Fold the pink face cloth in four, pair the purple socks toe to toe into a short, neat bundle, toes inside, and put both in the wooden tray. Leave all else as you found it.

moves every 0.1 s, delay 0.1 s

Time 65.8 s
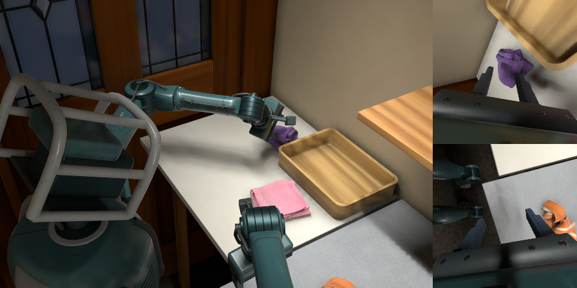C537 R525697396505596526587483546080e522636307 L548705537543571556460570441046e452671524

L494473453483484495500
L498478444478480493511e521485492
L499490441475478493500
L498502442474477493514
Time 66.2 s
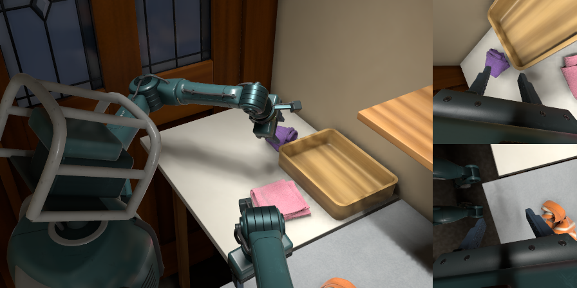C537 R525697396505596526587483546080e522636307 L546696514537582543486551415057e459666521

L498512442474476493500
L498517441474476492514
L497522440474477492500
L497523445476479493500e509511497
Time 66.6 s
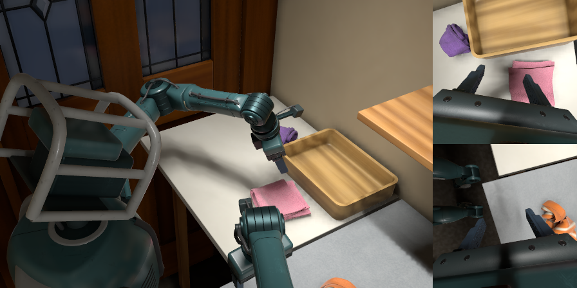C537 R525697396505596526587483546080e522636307 L545703488535591522524514404079e466670519

L499515466485487496500e505504498
L500506488e502500499
Le500500500
hold
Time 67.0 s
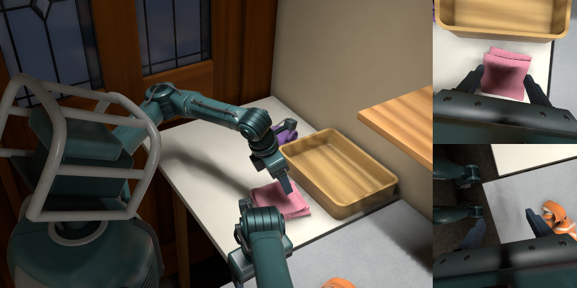C537 R525697396505596526587483546080e522636307 L545707479536592514535501406079e468671518

hold
L500503500
L500516496499500500500
L499530492
L499533493
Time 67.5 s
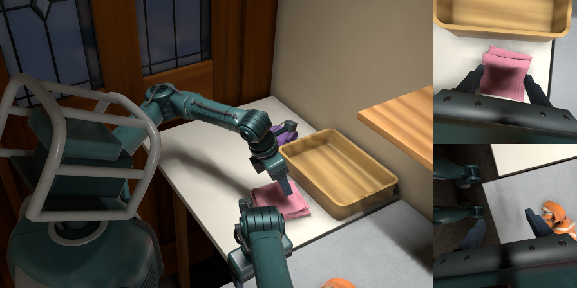C537 R525697396505596526587483546080e522636307 L545711478536592513535500406079e468674518

L500528494
L500522496
L499517499
L499511500
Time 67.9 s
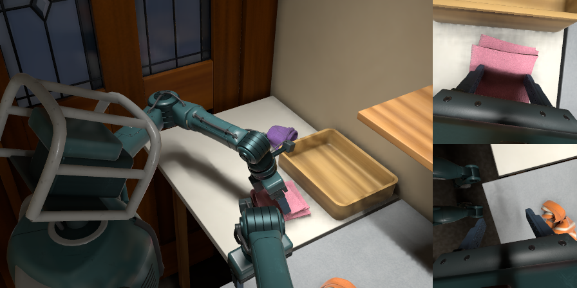C537 R525697396505596526587483546080e522636307 L545723476536592514535500406079e468678518

hold
L499507500
L499506500499500501490
L499506499499500501490
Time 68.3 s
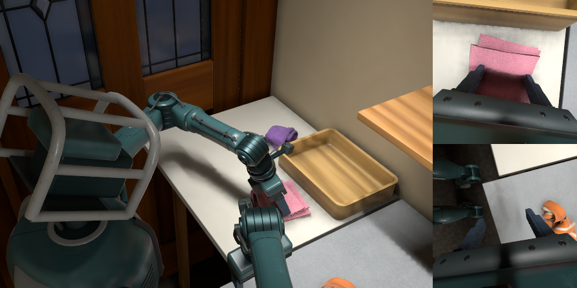C537 R525697396505596526587483546080e522636307 L545723476537592514535500406078e468678518

L499506500500500501490
L499506500500501501490
L499505500500500501490
L499505501500500502490
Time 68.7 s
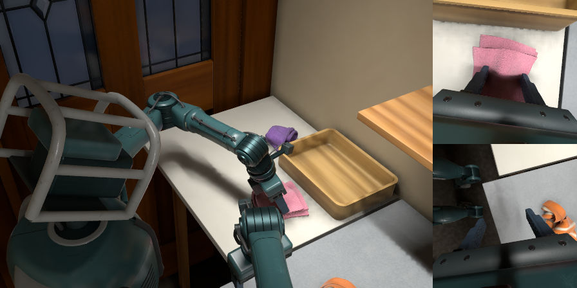C537 R525697396505596526587483546080e522636307 L545723476538592514535499406058e468678518

L499506501500500502490
L500505500499500501490
L500505500499500501490
L499506501500500501490
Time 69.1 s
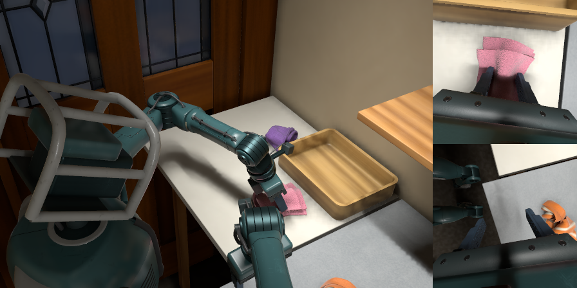C537 R525697396505596526587483546080e522636307 L545723476537592513535499406040e468678518

L499505501500500501490
L499505501500500501490
L499506501500500501490
L499506501500500501490
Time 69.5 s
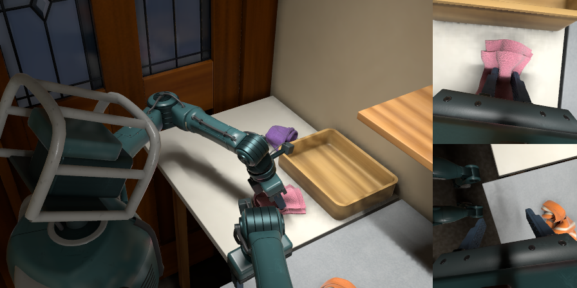C537 R525697396505596526587483546080e522636307 L545723476538592513535499406024e468678518

hold
hold
L499505500
hold
L500506500500500501506
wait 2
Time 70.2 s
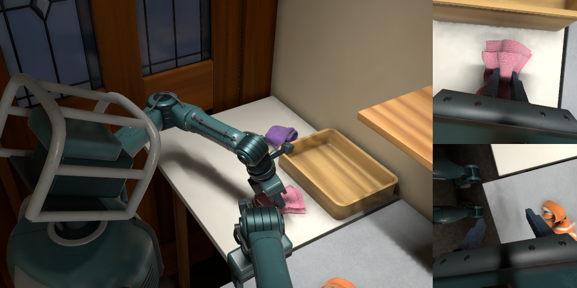C537 R525696396505596526587483546080e522636307 L545722476538592514535500406021e468678518

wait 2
L498483500
L499460501
L508446503
L517446505
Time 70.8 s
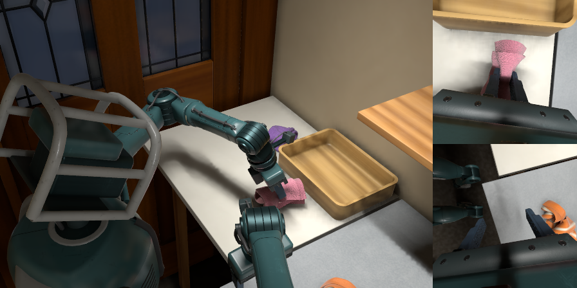C537 R525697396505596526587483546080e522636307 L546708477537592513535500406020e470673517

L530459508500498501500e522480485
L542475512500495500500e528484480
L553489515500493500500e532490475
L559498517500492500500e537494468
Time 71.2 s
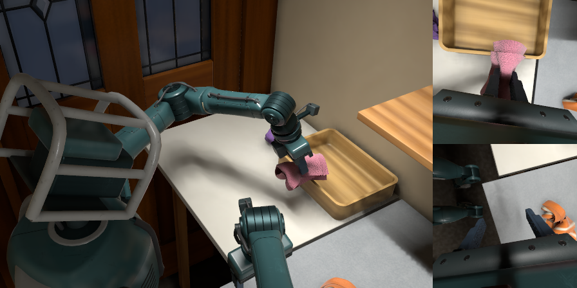C537 R525696396505596526587483546080e522636307 L563695481534593515541500409020e481666509

L558504516501492499500e538498464
L553509515501493499500e534500462
L544525513501495499500e526507467
L534542511
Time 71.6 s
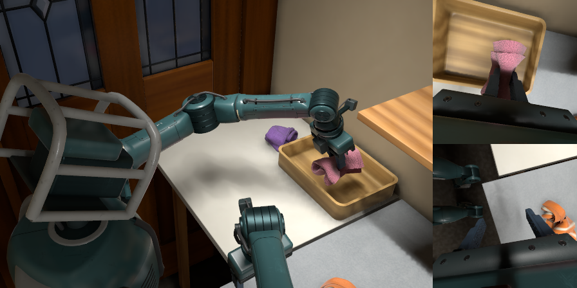C537 R525697396505596526587483546080e522636307 L586700488532593518549500413020e496666492

L519549507
L507546503
L501535501
L499523500500500500511
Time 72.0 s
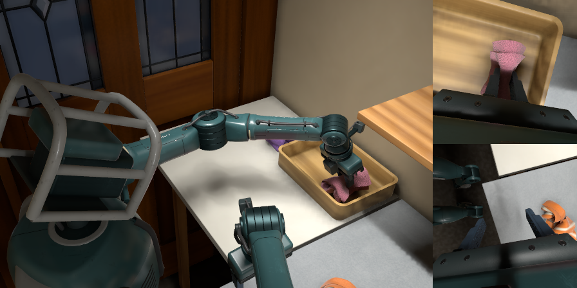C537 R525697396505596526587483546080e522636307 L591719489533592519550500413020e499676490

L499512500
L500508500
hold
hold
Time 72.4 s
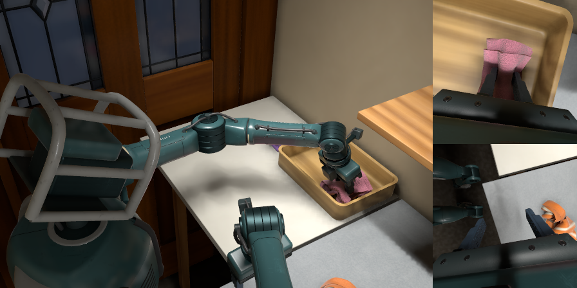C537 R525696396505596526587483546080e522636307 L591721489534592519550500413031e499677490

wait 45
L499506501500500501513
hold
L500505501
hold
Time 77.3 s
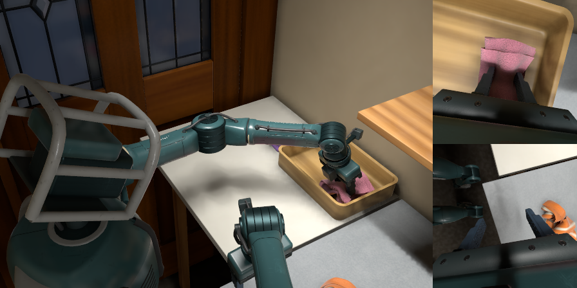C537 R525697396505596526587483546080e522636307 L591721489533592519550500413044e499677490

L500504501500500501514
hold
hold
hold
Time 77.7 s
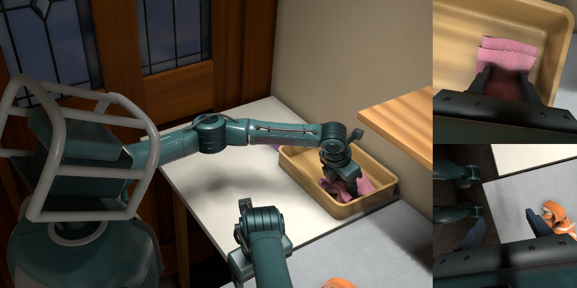C537 R525697396505596526587483546080e522636307 L591721489533592519550500413057e499677490

L500504501500500500514
hold
hold
hold
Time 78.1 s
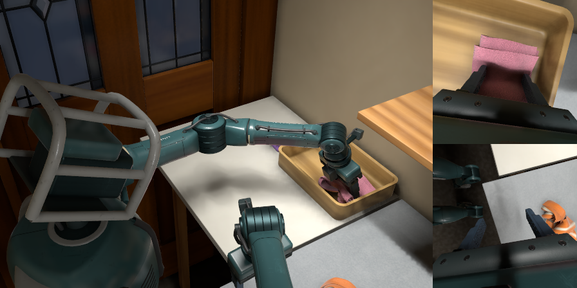C537 R525696396505596526587483546080e522636307 L591721489533592519550500413071e499677490

L500504501499500501514
hold
hold
L499504500500500500500
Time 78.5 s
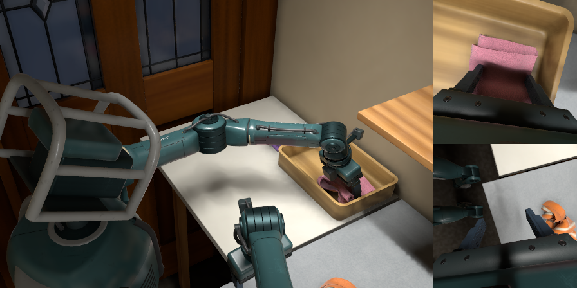C537 R525697396505596526587483546080e522636307 L591721489533592519550500413084e499677490

hold
hold
L499489501
L499473500
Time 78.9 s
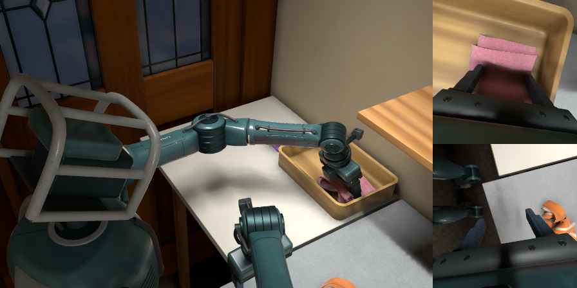C537 R525697396505596526587483546080e522636307 L591721489533592519549500413085e499676490

L500465500
L500467499e501481495
L500481500
L500494501
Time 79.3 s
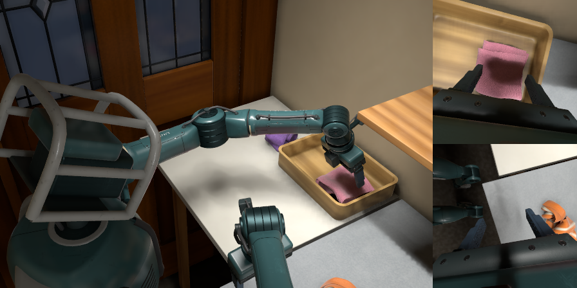C537 R525697396505596526587483546080e522636307 L591707489533592519549500413085e499669488

hold
hold
L486487518503509501500
L471475537507518502500
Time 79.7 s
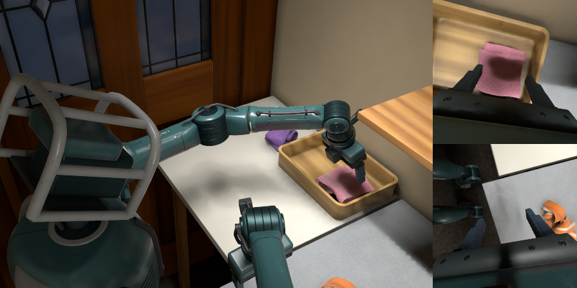C537 R525697396505596526587483546080e522636307 L590706490533593518547501412085e497668492

L464477546508523503500
L464487545509525503496
L463497546509527504500e459501537
L462503547510529504493e459503533
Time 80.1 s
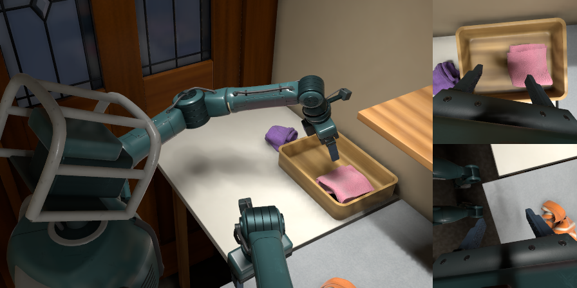C537 R525697396504596526587483546080e522636307 L575698510537591518513514402081e480668510

L463507547511531504500e459506528
L463510547511531504497e459508524
L462512548510530504500
L464514545510528504500
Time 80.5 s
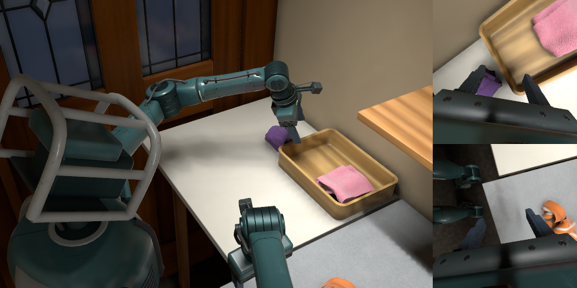C537 R525696396505596526587483546080e522636307 L558701531540591515467529410075e462671521

L478510527506518503500
L493503508
L500499500
L500499500501500500500
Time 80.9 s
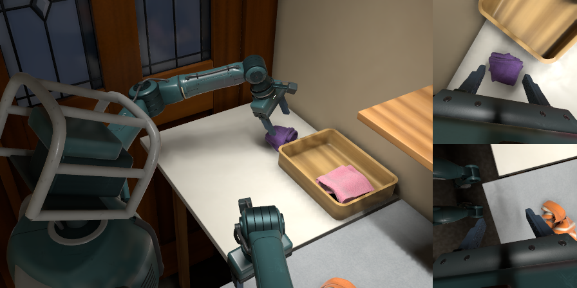C537 R525697396505596526587483546080e522636307 L550704540540591513448534422075e456673523

hold
hold
L501523500
L501544501
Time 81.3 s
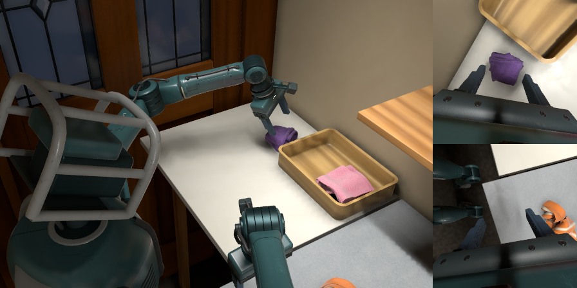C537 R525697396505596526587483546080e522636307 L550705540540590514448535422075e456674523

L501543501
L501530500500500500485
L500516500502500498500
L500505501505500496475
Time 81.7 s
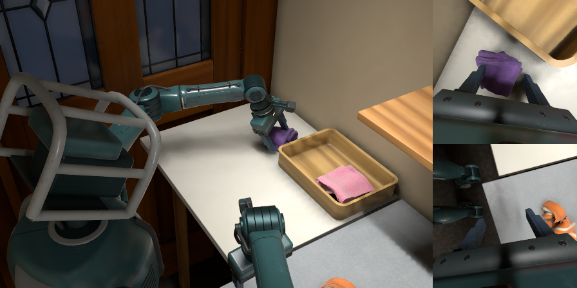C537 R525697396505596526587483546080e522636307 L551721541540590514448535422065e454679524

L501501501507500496500
L501501501507500496478
L501501501507500495500e492497503
L501502502507500495490
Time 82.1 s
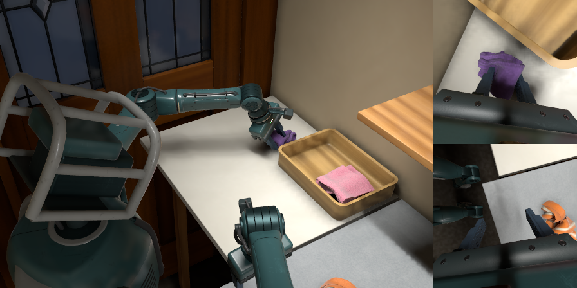C537 R525697396505596526587483546080e522636307 L551722541546586523451546426031e450679524

L502502502506500496490
L502503503506500496490
L503503505504500497490
L504503507502500499491
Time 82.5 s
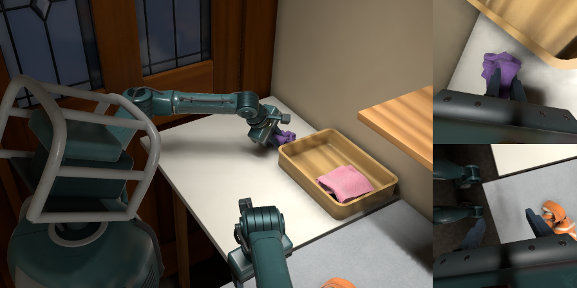C537 R525696396505596526587483546080e521636307 L552723542552580531455556431015e449679525

L503503505501500500493
L501502502500500500494
L500502501499500500494
L500503501500500501494
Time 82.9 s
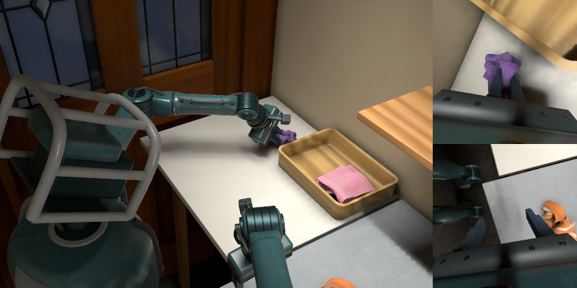C537 R525697396505596526587483546080e521636307 L553723544553579532455558432012e449679525

L500503501500500501500
hold
L500501501
L501486502
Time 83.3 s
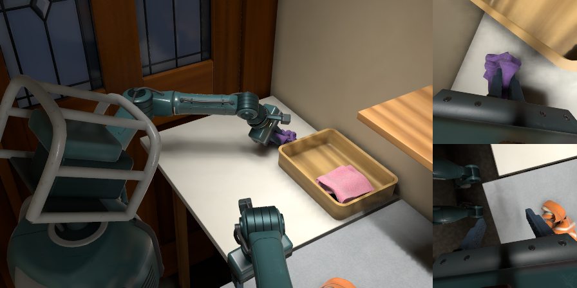C537 R525697396505596526587483546080e521636307 L553722544552579532455557432011e449679525

L501466504
L504451504502503500500
L506446501506507501500
L511442496511513503500
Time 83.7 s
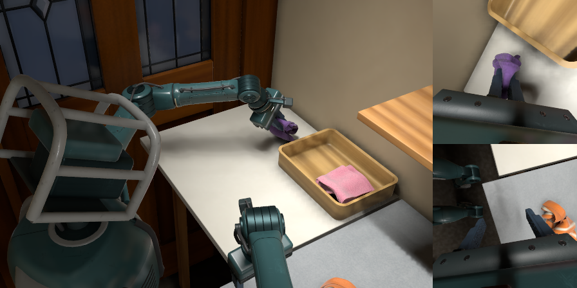C537 R525697396505596526587483546080e521636307 L554704545553578532451559436011e451675524

L516440489515519504500
L526456482514518503500e523481491
L536478476511512500500
L547495472507506498500
